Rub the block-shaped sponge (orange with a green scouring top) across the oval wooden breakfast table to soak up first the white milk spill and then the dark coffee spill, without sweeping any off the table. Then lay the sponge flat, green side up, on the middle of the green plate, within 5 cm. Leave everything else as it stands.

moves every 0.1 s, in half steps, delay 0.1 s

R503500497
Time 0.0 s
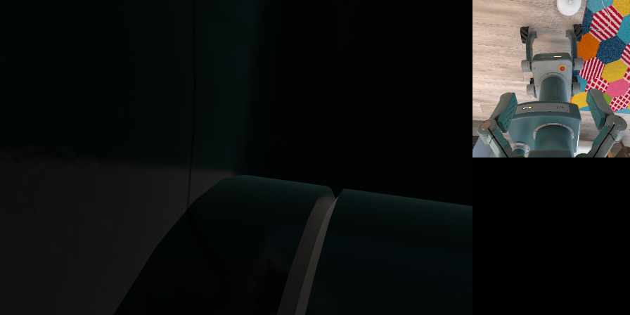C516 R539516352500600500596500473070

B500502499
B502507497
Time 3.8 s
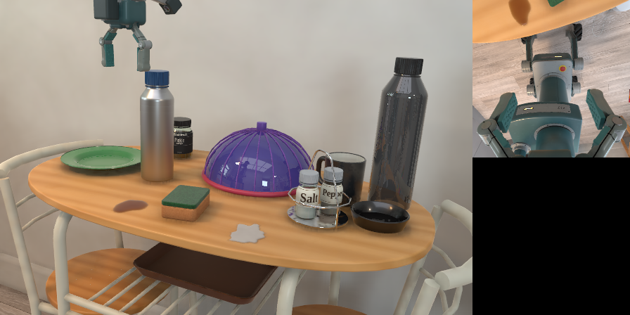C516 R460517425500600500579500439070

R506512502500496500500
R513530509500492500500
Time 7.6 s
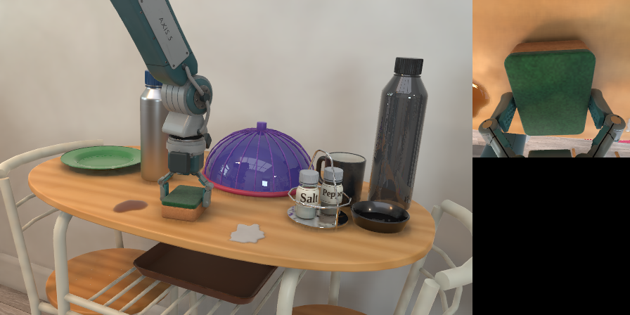C516 R481578447500600500597500477065

hold
hold
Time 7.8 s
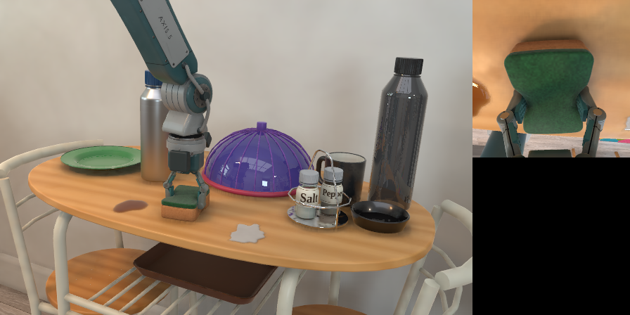C516 R481577447500600500597500477047

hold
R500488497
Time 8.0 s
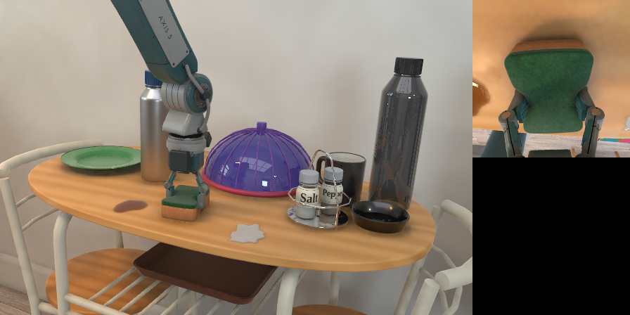C516 R481577447500600500597500477046

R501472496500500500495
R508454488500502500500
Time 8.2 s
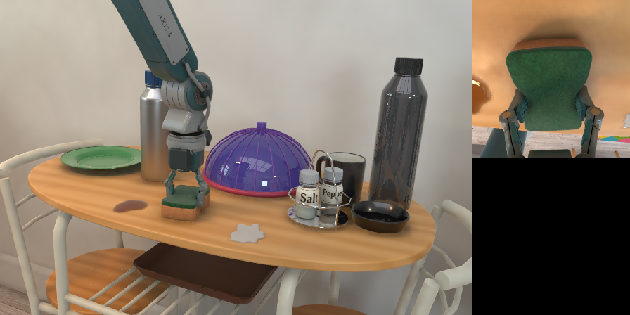C516 R481576447500600500597500477045

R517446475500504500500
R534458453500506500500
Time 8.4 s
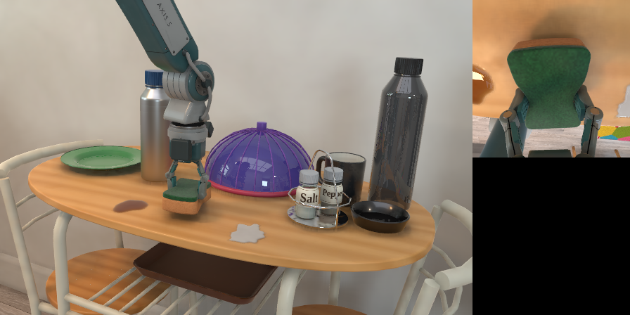C516 R482571445500600500597500476047

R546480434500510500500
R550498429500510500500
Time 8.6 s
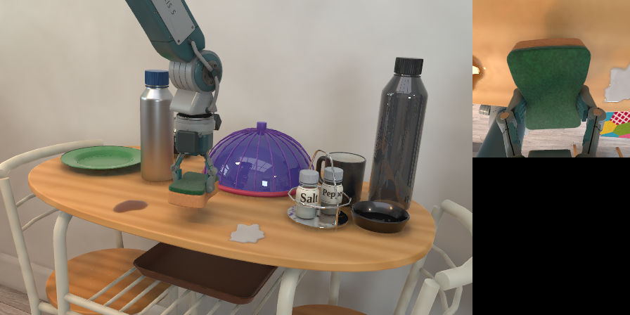C516 R486567439500600500596500474049

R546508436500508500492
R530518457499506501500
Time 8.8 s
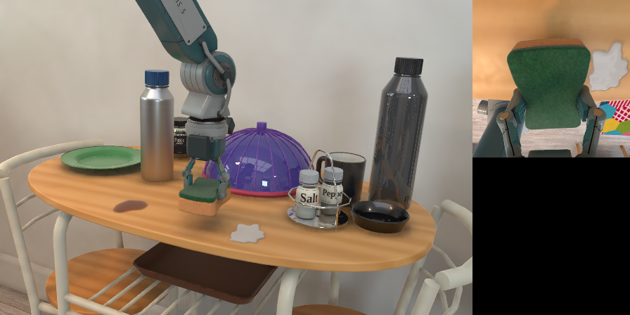C516 R492568432500600500595500470049

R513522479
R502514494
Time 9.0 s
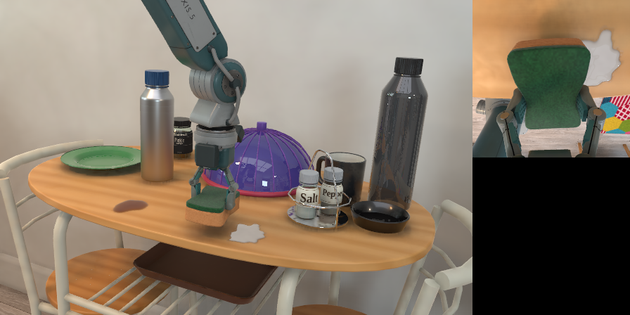C516 R495570428499600500595501468048

R500504497
hold
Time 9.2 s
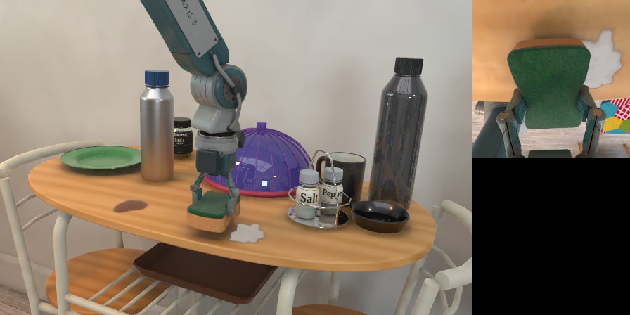C516 R495572428500600500595500468048

hold
R497510503
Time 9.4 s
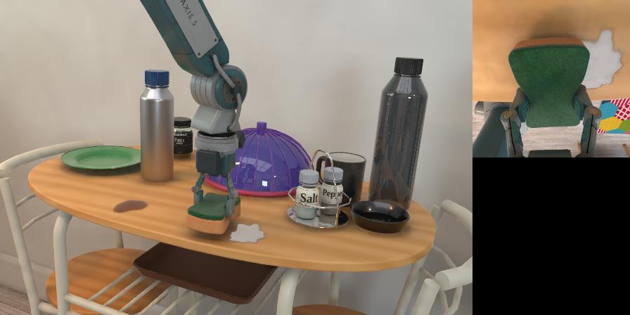C516 R495572428500600500595500468043

R499522504
R506524502501500499490
